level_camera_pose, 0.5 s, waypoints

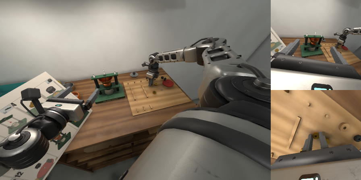R 121 469 557, 0 100 0, 52 0 85, 23. L -208 258 260, 10 17 98, 99 0 -10, 106. Base. Head -44 44. Camera 499, 0 69 72, 100 0 0
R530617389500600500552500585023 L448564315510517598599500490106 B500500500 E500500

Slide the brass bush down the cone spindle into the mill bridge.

R529612389500600500552500586000
